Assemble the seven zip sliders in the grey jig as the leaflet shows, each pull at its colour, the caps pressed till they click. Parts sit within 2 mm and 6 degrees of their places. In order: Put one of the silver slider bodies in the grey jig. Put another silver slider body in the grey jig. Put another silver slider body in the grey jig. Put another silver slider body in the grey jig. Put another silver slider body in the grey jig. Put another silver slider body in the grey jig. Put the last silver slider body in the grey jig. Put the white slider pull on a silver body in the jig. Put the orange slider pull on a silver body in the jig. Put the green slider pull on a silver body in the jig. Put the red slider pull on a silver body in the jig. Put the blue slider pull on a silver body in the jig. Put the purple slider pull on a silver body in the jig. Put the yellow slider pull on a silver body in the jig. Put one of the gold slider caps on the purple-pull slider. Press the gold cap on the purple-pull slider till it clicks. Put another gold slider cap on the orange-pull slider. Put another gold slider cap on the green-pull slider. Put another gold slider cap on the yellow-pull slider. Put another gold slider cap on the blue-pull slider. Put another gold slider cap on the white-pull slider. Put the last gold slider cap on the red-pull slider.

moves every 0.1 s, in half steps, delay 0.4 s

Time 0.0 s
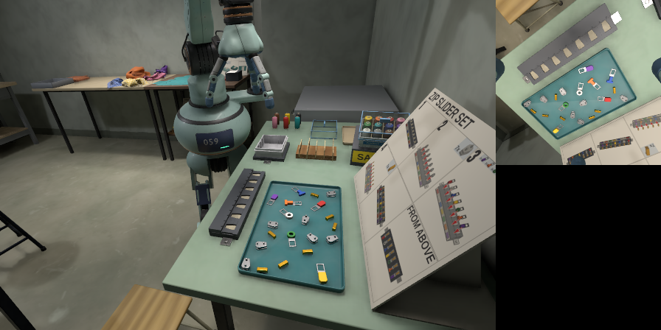C529 R494537398500600500599500517142t500418647i571541647m429541647e466438472

hold
B501500505
B504499516
B509498532
B513498547
B516498558
B517497566
B518497569
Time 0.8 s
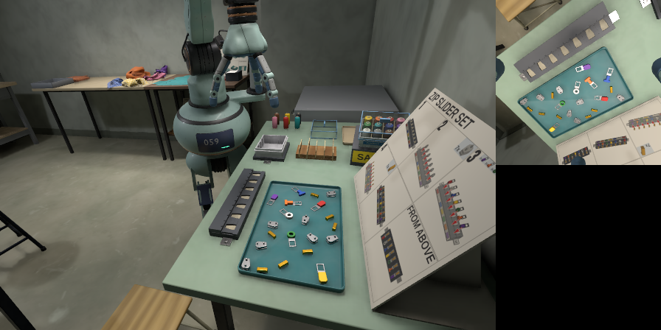C529 R498537399500600499598500520142t500418647i571541647m429541647e467438472

B518497568
B517497564
B514498554
B511498541
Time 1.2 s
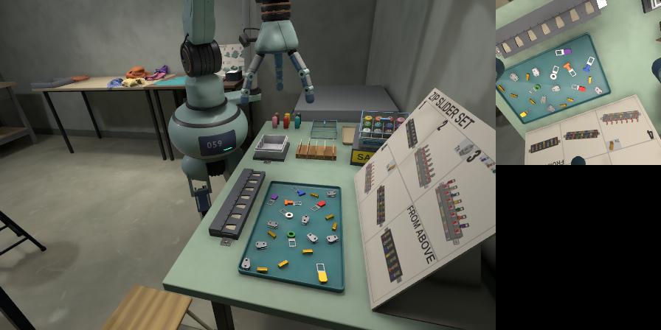C529 R516537400500600500593500538142t500418647i571541647m429541647e472438467

B507499526
hold
hold
hold
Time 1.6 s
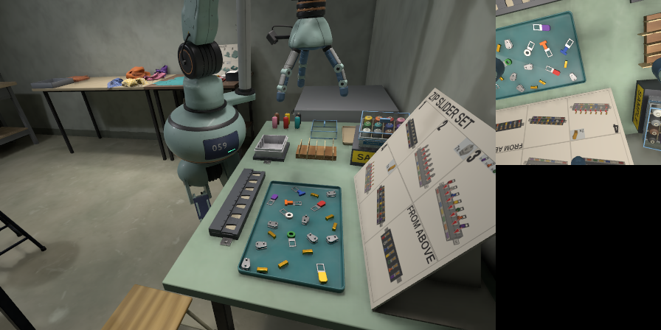C529 R532537405500600500585500553142t500418647i571541647m429541647e479438464

hold
hold
hold
hold
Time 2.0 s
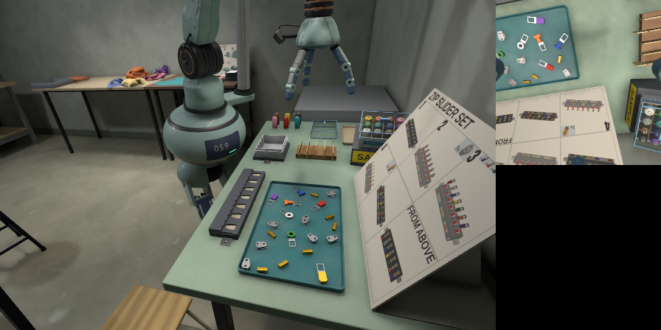C529 R537537407500600500583500556142t500418647i571541647m429541647e481438463

R499498497t500505500i495497500m505497500
R498496495501502498500t500512500i490494500m510494500
R498494492501504498500i490494500m510494500
R497494489500504500500t500510499i491495499m509495499
R497496485500506500500t500506500i491495500m509495500
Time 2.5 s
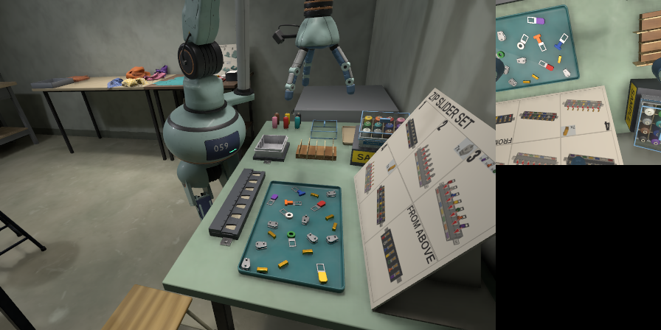C529 R537537407500600500583500556142t500418647i571541647m429541647e480438463

R497496480500506500500t500505500i490495500m510495500
R497498476500508500500t500505500i490494500m510494500
R496500473500510500500t500507500i490494500m510494500
R493504471500510500500t500508500i490494500m510494500
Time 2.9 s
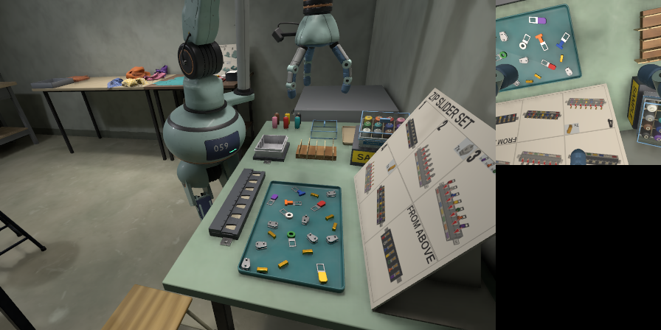C529 R536536405501600500584499554119t500432647i558534647m442534647e480438463

R493506467500510500500t500508500i490494500m510494500
R494510465500512500500t500508500i490494500m510494500
R495514463500512500500t500508500i490494500m510494500
R493520462499514502500t500509500i489494500m511494500
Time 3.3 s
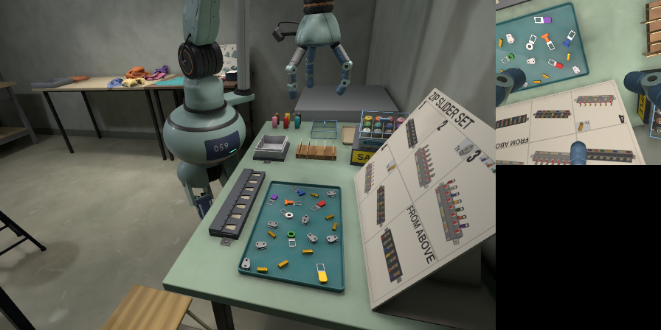C529 R535535400501600500587499548097t500439647i547527647m453527647e481439460

R492522460497514501500t500510500i489494500m511494500
R491526457498514499500t500512500i489494500m511494500
R491530457500514500500t500512500i489494500m511494500
R491534457500512500500t500512500i489494500m511494500
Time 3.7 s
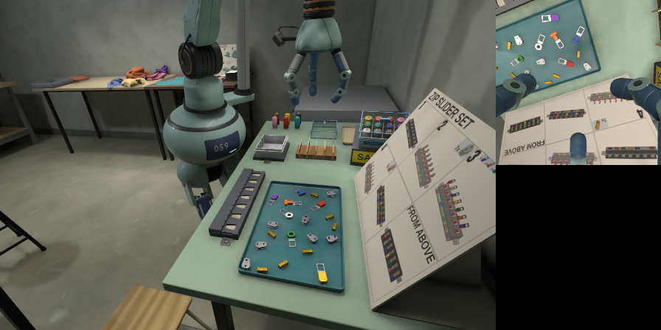C529 R534537393501600501591499542076t500448647i537521647m463521647e483441455

R492536460498512499500t500512500i495497500m505497500
R491538461498512499500t500512500i495497500m505497500
R493540462500512500500t500512500
R493542462500512500500t500503498i493496497m507496497
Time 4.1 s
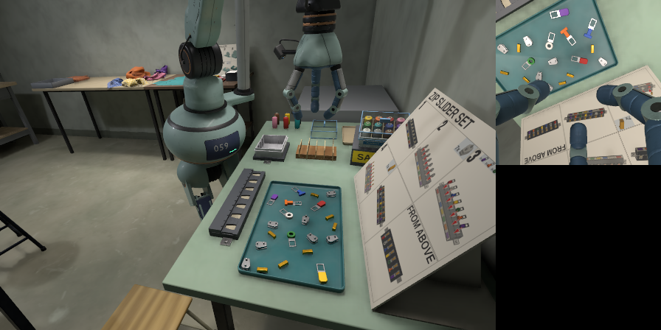C529 R532544382500600500595499531044t500463647i523513647m477513647e486445448

R495542463500510500500t500511495i483490491m517490491
R493542467498510499500t500503499i496498498m504498498
R493542467497510501500t500510498i492495496m508495496
R494542469499508502500t500512495i490494493m510494493
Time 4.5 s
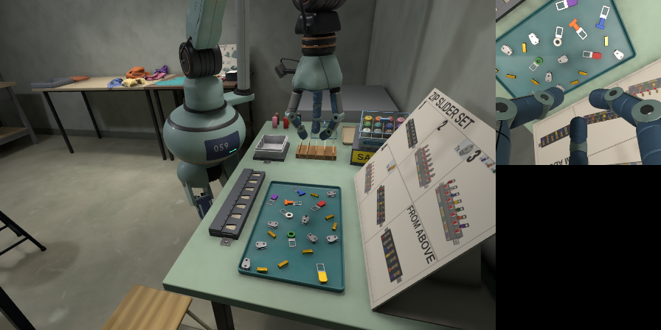C529 R530551375501600500597499523027t500476647i518510647m482510647e488451441

R495544470500508500500t500498502i508505504m492505504
R494542472498508499500
R495538475498508499500
R495536479500506500500i505503502m495503502
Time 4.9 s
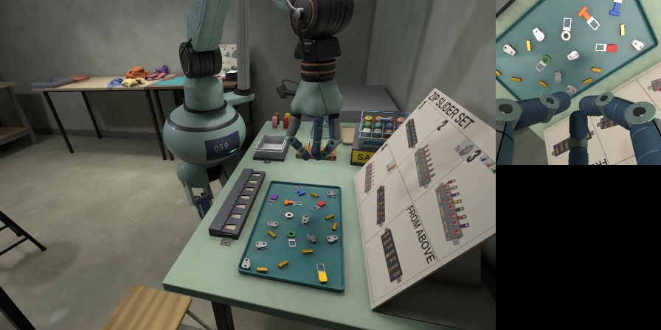C529 R528562366500600500599500514006t500485644i507504642m493504642e490457434

R497536480500506500500
R497534480
R496532482498504499500
R497530485500504500500
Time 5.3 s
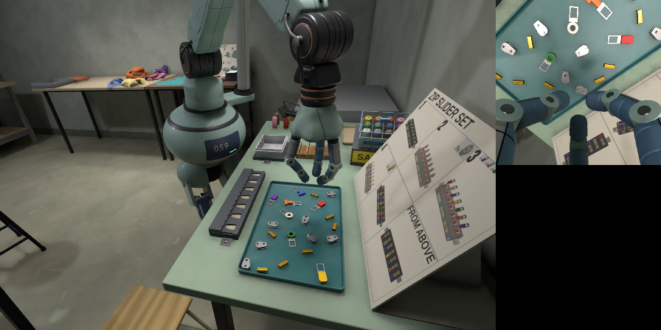C529 R527570361501600500600499509019t500482646i514509646m486509646e491464428

R498526487500504500500
R498524487500504500500
R497522489
R498520492498502499500
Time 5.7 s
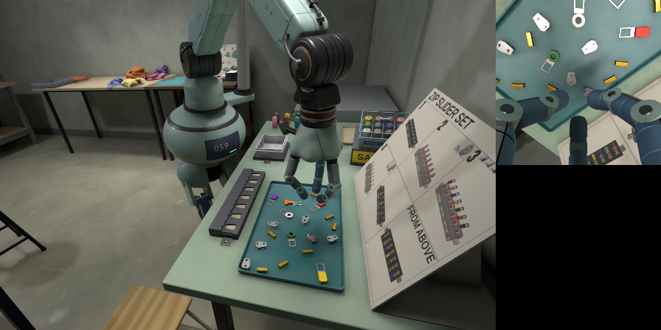C529 R526578356501600500600499505022t500481646i516509647m484509647e492470423

R499518493498502499500
R499516493500502500500
R500514496500502500500
R499510497
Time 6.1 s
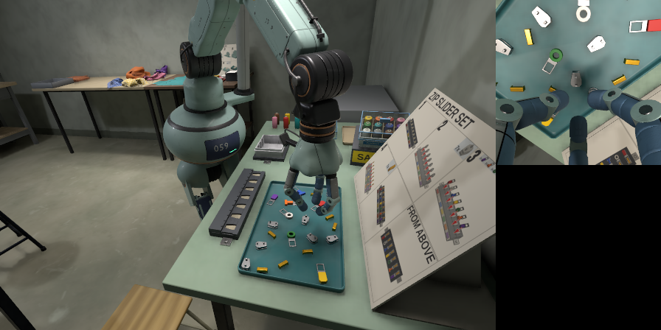C529 R526584354501600500600499503022t500481646i516509647m484509647e493474420

R501508498
hold
R500502500
hold
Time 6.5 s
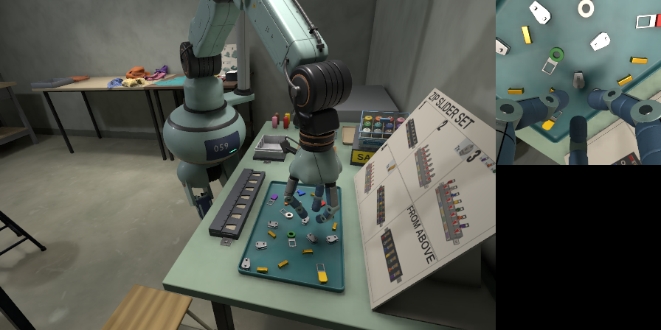C529 R526587353501600500600499501022t500481646i516509647m484509647e493477418

hold
R503508499499496502500
R505518498499492502500
R504534500499494502500
R500544500
